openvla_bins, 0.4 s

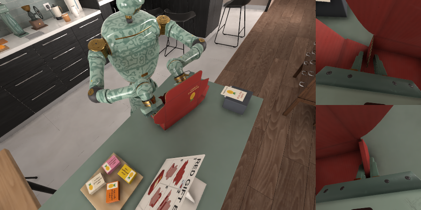R 8 91 774, 38 82 43, -79 53 -31, 9. L 193 -38 838, 48 85 23, -78 53 -32, 30. Base. Camera 674, -12 -64 -76

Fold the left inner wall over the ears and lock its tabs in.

128 128 128 128 128 128 18 129 82 87 134 105 150 107 128 128 128
